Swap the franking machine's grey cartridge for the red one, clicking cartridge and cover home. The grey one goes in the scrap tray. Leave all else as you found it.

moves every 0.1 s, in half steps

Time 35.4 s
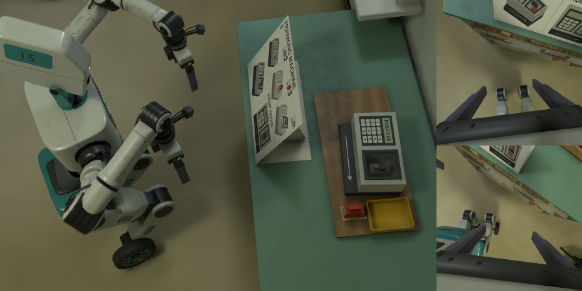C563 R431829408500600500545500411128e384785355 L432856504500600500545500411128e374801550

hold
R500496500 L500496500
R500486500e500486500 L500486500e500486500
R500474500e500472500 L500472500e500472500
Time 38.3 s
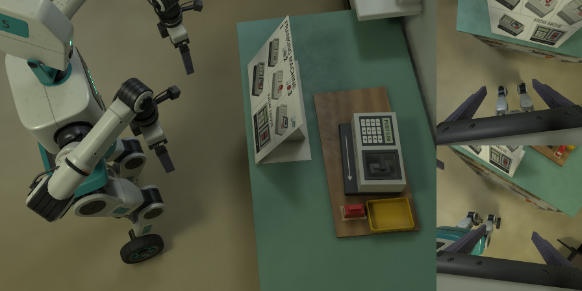C563 R427794400500600499538499407128e375750351 L435821496500600500538500407128e381766547

B500500439
L501500498 B500500433
B500500428
B500500426
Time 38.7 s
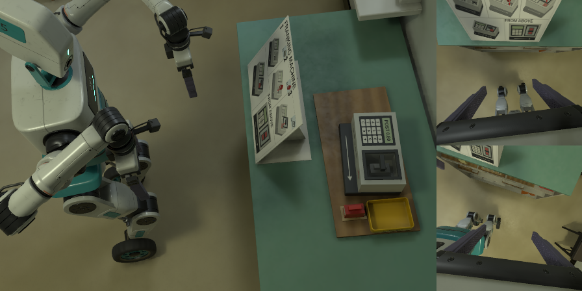C563 R414794382500600500518500402128e353750344 L441821473500600500518500402128e399766534

B500500428
B500500431
B500500437
B500500445
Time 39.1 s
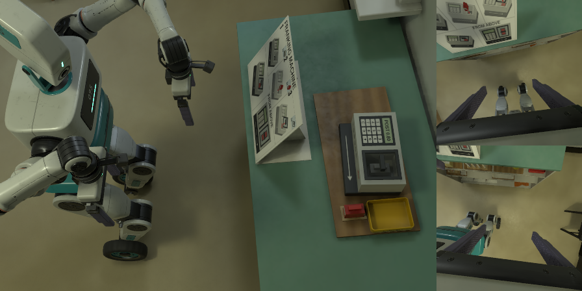C563 R396794367500600500497500400128e328751343 L442821450500600500497500400128e414766518

B500500455
B500500466
L500500503 B500500478
R501500502 B501500491
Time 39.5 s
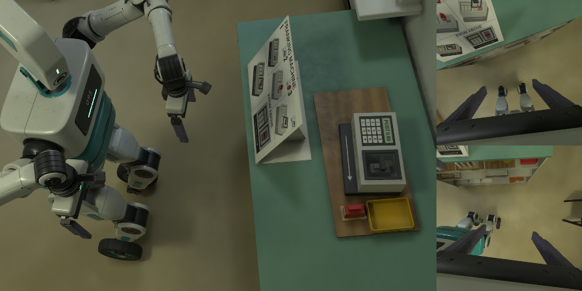C563 R385794360500600500486500401128e316750344 L441821438500600500486500401128e420766509

B507500499
L501500501 B519500501
B534500500
B546500500
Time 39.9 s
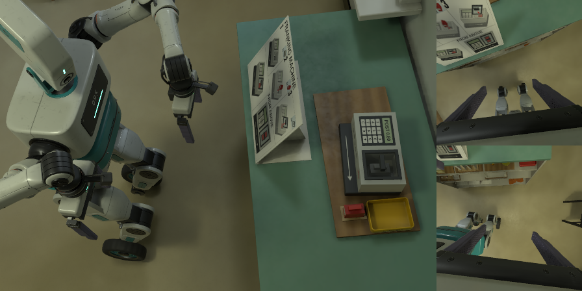C563 R393794359500600500486500401128e324750343 L448820437501600500485500401128e428766508

B554500500
R503500500 B558500500
B560500500
B558500500
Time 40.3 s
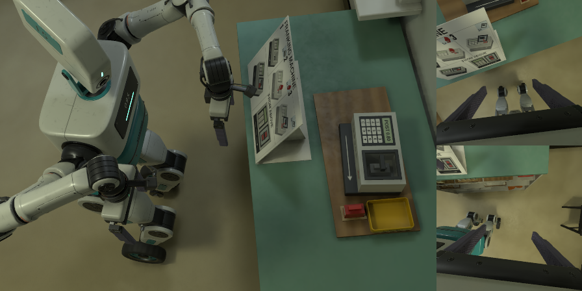C563 R418794355500600500486500401128e349750339 L474821433500600500486500401128e453766505

B552500500
B543500500
B532500500
B519500500
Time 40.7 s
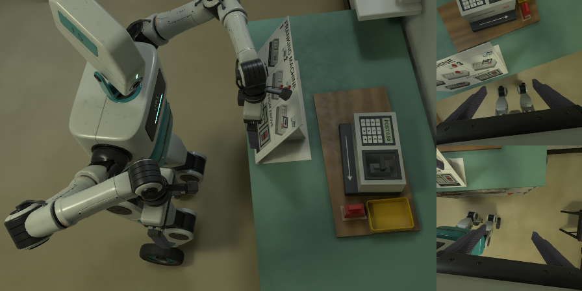C563 R439795352499600500486500401128e369750336 L494821430500600500486500401128e473766502

B507500502
B502500508
B503500518
B507500531
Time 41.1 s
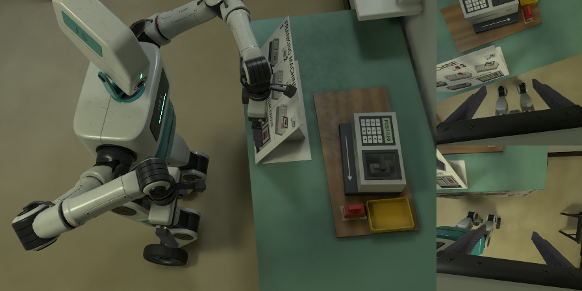C563 R443794354500600500489500401128e374750335 L496820433500600500488500401128e474766504

L504502502 B510500542
R504500502 L502500503 B513501552
B515501560
B516501566
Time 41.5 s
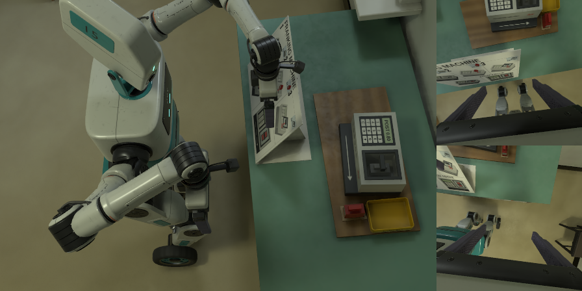C563 R462794363500600500504500400128e397750335 L502820450500600500504500400128e469766516

B517501571
B518501575
L499500503 B518501576
R501500502 B518501575
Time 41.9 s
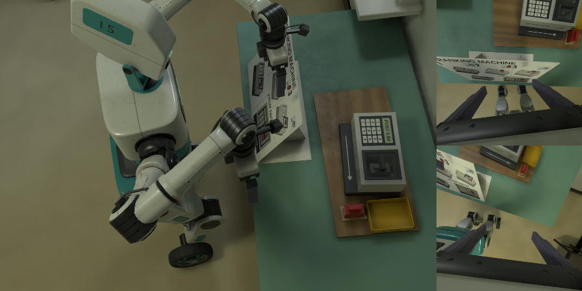C563 R488794382500600499526500404128e430750340 L507821476500600500526500403128e460766533

B517501573
B516501569
B515501563
B513501555
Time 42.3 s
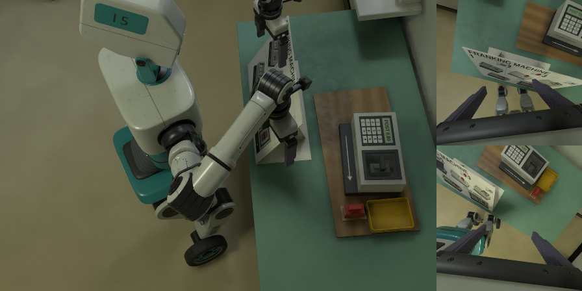C563 R507794405500600499546499411128e460750352 L506821501500600500546500411128e447766547

L500500498 B511501546
R498500498 B508500536
B506500525
R500500496 L502500498 B503500513
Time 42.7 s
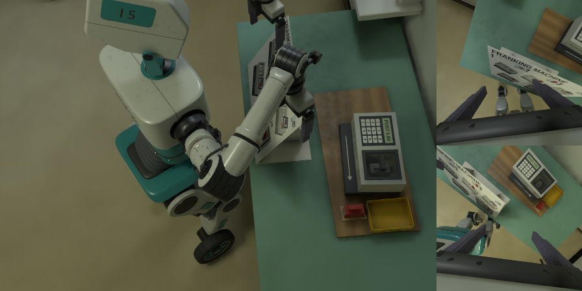C563 R515794419500600499556499417128e474750360 L503821514500600500556500417128e439766553

R500500496 L502500498
hold
hold
hold
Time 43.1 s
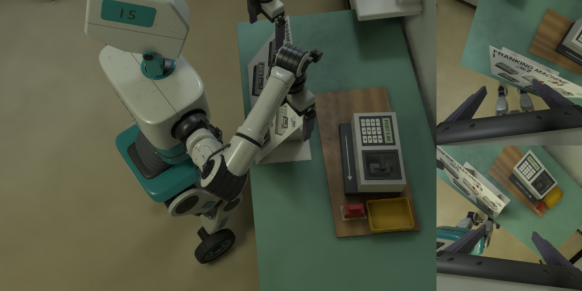C563 R515794419500600500557500418128e475750360 L503821514500600500557500418128e439766553

hold
E491503
E467512
E435525
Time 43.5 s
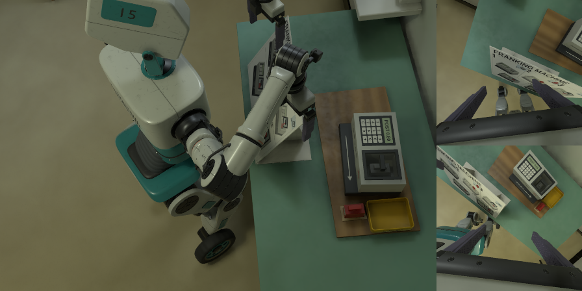C563 R515794420500600500557500418128e475750360 L503821514500600500557500418128e439766553

E410535
E403537
E418531
E448520
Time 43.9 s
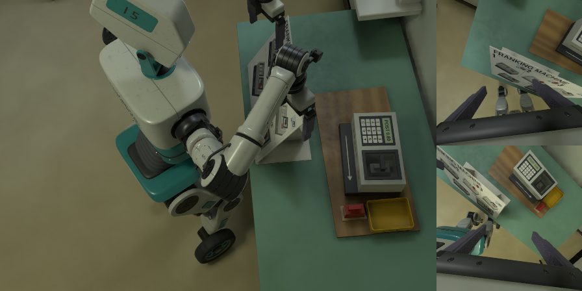C563 R515794420500600500557500418128e475750360 L503821514500600500557500418128e439766553

hold
hold
hold
hold
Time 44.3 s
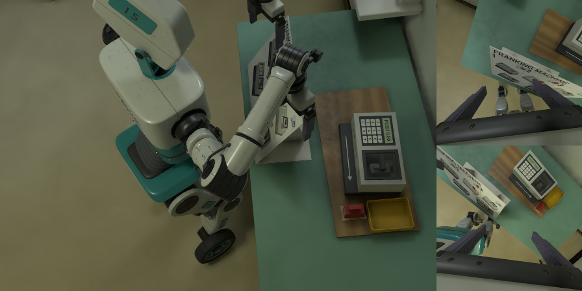C563 R515794420500600500557500418128e475750360 L503821514500600500557500418128e439766553

hold
hold
R518510499500504500496e520510498
R538520498500510500488e538518498
R562532496500516500500
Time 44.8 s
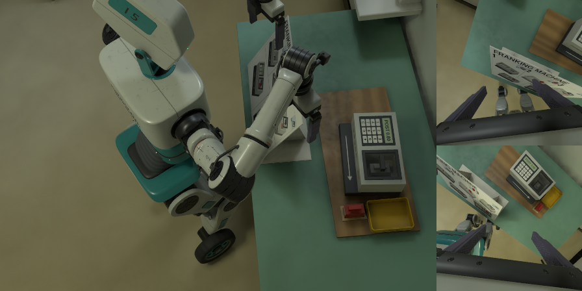C563 R521797419500600500553500415118e479752360 L503821514500600500557500418128e439766553

R577540495500520500480
R583544494500520500500
R588546495499522498491
R590546494501522497500
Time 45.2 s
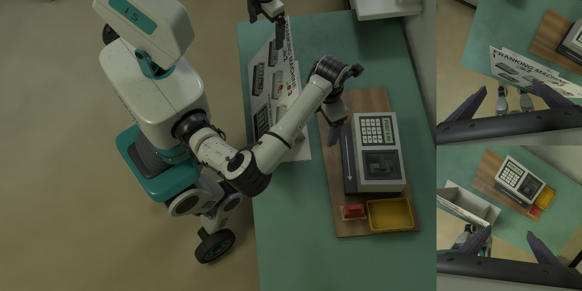C563 R539807418499600499538500408099e488754364 L503821514500600500557500418128e439766553

R590548494501522497492
R588550495501522497500
R588550495499522498492
R586552494499522498500
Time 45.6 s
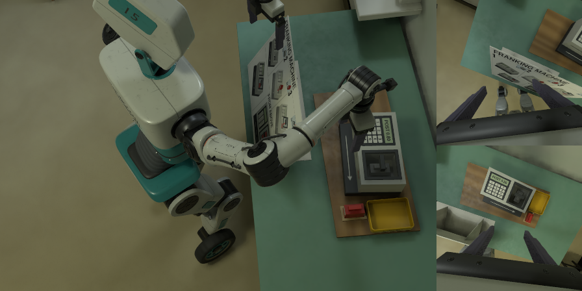C563 R558818417499600499522500402083e498755370 L503821514500600500557500418128e439766553

R584556495501522497493
R581560495501520497500
R578564496501520497494
R573570497501518497500
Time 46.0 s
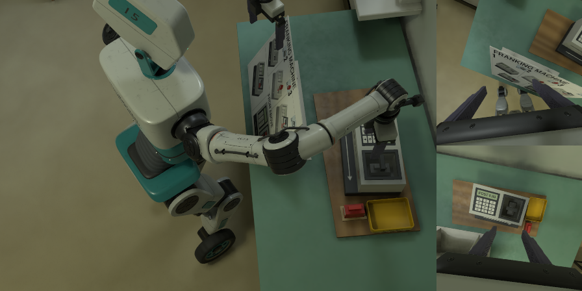C563 R576832416499600500506500400070e509760379 L503821514501600500557500418128e439766553

R566574496499516498496
R554578498499514498500
R541578500501510497500
R523562501
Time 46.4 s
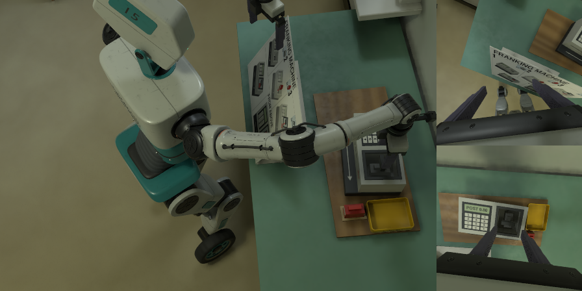C563 R586849415499600499497499400066e518768386 L503821514500600500557500418128e439766553

R510544501501502497500
R503522501
hold
R500500500
hold
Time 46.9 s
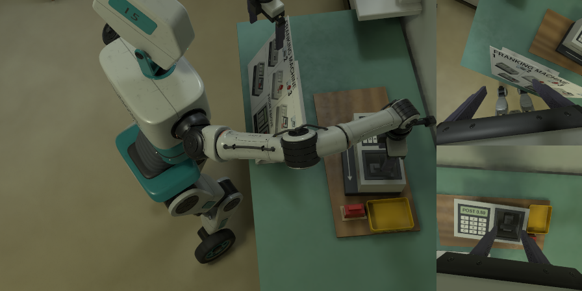C563 R587853415500600500497500400066e519770386 L503821514500600500557500418128e439766553

R500502500
R501514502
R502528504500498500500
R505540504
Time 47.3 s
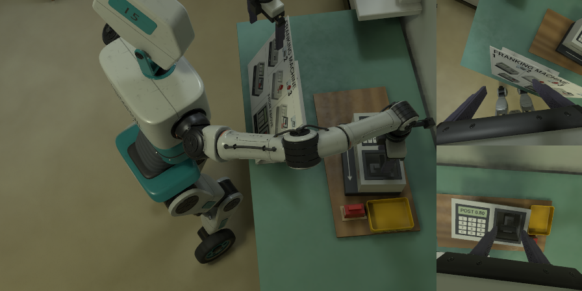C563 R587858416500600500498500400066e520771386 L503821514500600500557500418128e439766553

R505546504
R501542502
R500530500
R500514500
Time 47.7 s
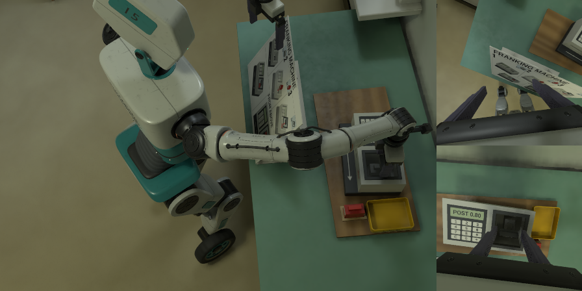C563 R587866416500600500498500400066e522775387 L503821514500600500557500418128e439766553

hold
hold
R500500500500500500470
hold
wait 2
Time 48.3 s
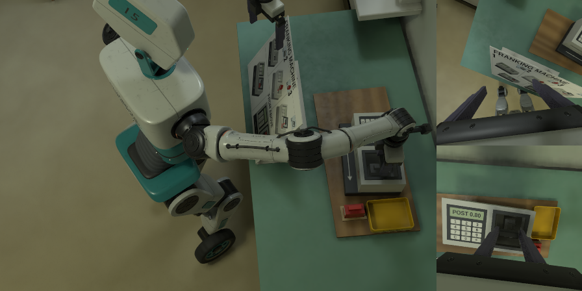C563 R587866416500600500498500400049e522775387 L503821514500600500557500418128e439766553

hold
hold
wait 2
R500488500
R497474499
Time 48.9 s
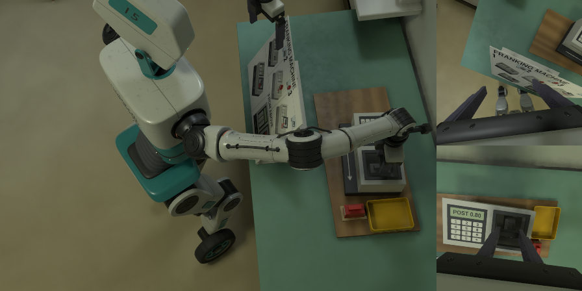C563 R587865416500600500498500400049e522774387 L503821514500600500557500418128e439766553

R485468494
R468468488e475472475
R442476477
R418486470
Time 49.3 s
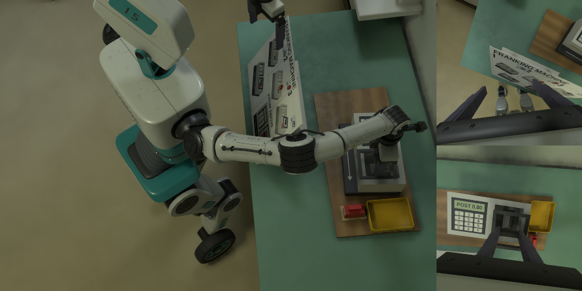C563 R580858413501600500498500400049e516769380 L503821515500600500557500418128e439766553

R407498466
R409504467
R427506474
R444506480e466496466
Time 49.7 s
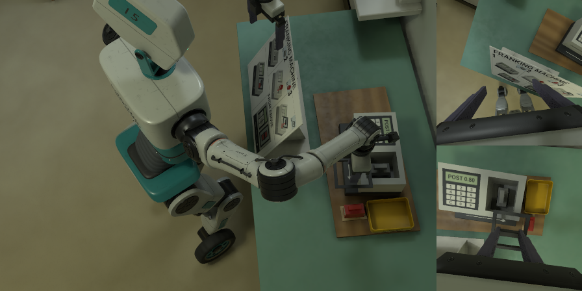C563 R562858407501600500498500400049e503767364 L503821514500600500557500418128e439766553

R449508482499500503500e468492474
R446510479e463492474
R431520474e452488471
R419532469e446484472
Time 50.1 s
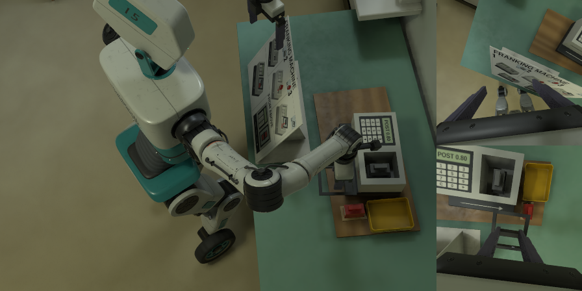C563 R549862402501600500498500400049e494765358 L503821514500600500557500418128e439766553

R418546470e453484480
R426562472
R440578478
R457586484
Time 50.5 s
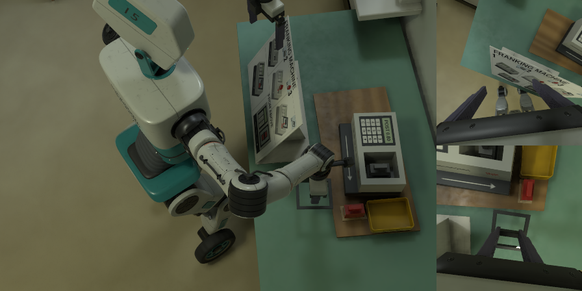C563 R533875396501600500498500400049e487764355 L503821514500600500557500418128e439766553

R475582491
R488568495
R495548498
R497530499
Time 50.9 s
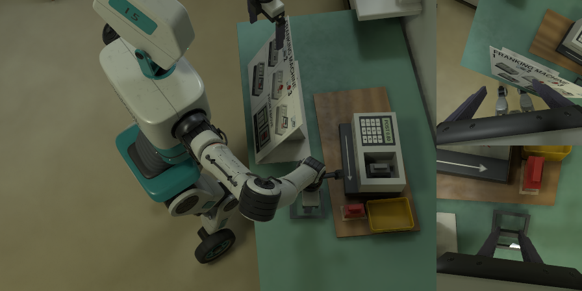C563 R529890395500600500498500400049e494770354 L503821514500600500557500418128e439766553

R500514500
hold
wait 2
R502502499500500500517
hold
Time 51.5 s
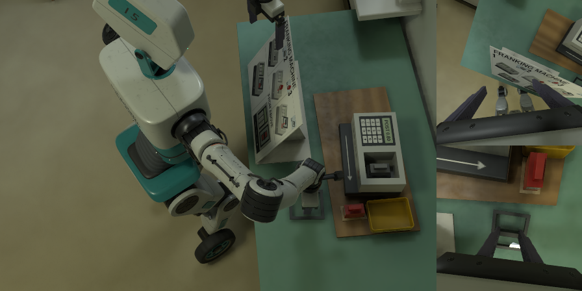C563 R529892395500600500498500400049e494771354 L503821514500600500557500418128e439766553

hold
hold
R500502500
hold
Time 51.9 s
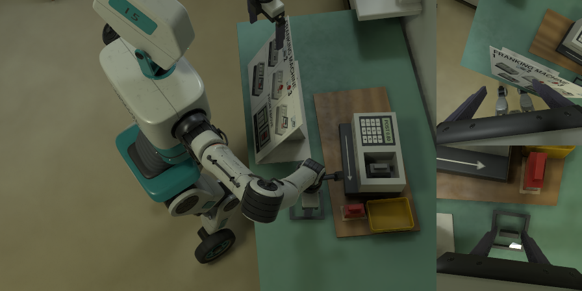C563 R529892394500600500498500400066e495771354 L503821514500600500557500418128e439766553

R500492500
R500478500
R503464501
R506454503
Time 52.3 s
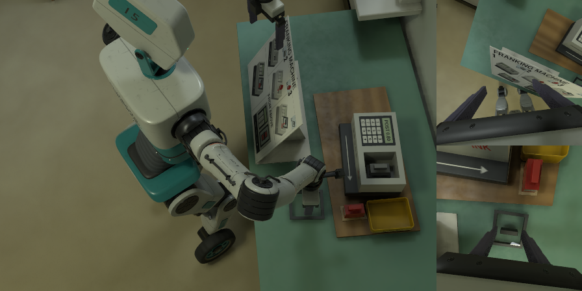C563 R529886395500600500498500400066e492768354 L503821514500600500557500418128e439766553

R521444509500500500496
R540436515e493486504
R560436522500500500490e510502506
R574446528e528518505
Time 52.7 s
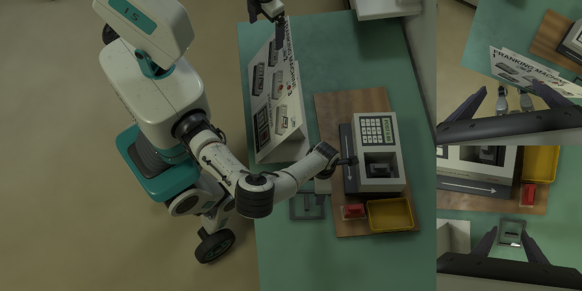C563 R540873398501600500498500400062e491766355 L503821514500600500557500418128e439766553

R580458530501500502485e544530510
R581468529e551530518
R571478525
R552486520
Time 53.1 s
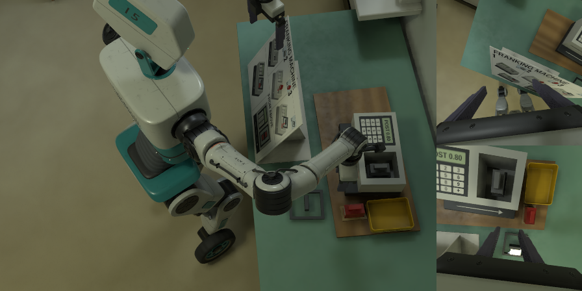C563 R556866404499600500498500400051e501772359 L503821514500600500557500418128e439766553

R546490518501500497494
R551488518
R563486520499500498494
R579484528
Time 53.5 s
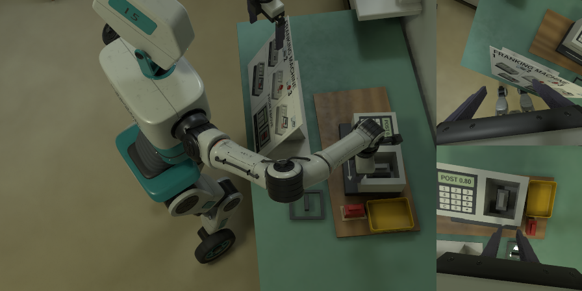C563 R568863409499600499498499400039e509772366 L503821514500600500557500418128e439766553

R585484531502500499495
R585488531
R572494527501500497500
R552504520
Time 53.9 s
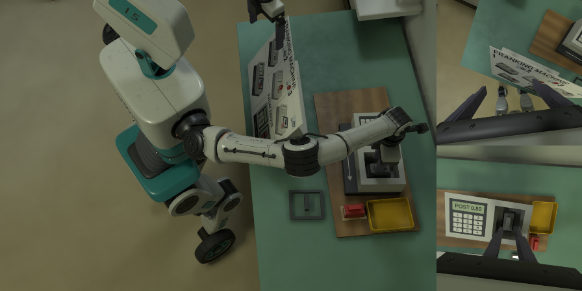C563 R585862415499600500498500400034e519774382 L503821514500600500557500418128e439766553

R531506511
hold
R503500501501500497497
hold
